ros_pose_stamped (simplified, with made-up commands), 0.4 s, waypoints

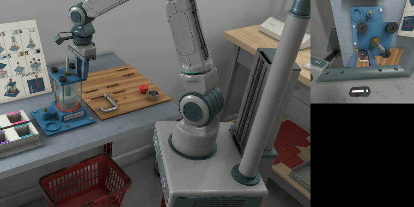R 435 -267 1048, 1 0 -100, 54 -84 0, 32. Base. Camera 406 967 1750, -17 -82 -55, -99 13 12
pose: {position: {x: 0.4350, y: -0.2668, z: 1.0479}, orientation: {x: -0.959, y: -0.282, z: -0.003, w: 0.001}}
gripper: {position: 0.0320}
base: {forward: 0.0000, left: 0.0000, turn_left: 0.000}

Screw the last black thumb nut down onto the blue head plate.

pose: {position: {x: 0.4351, y: -0.2665, z: 1.0477}, orientation: {x: -0.730, y: -0.683, z: -0.002, w: -0.001}}
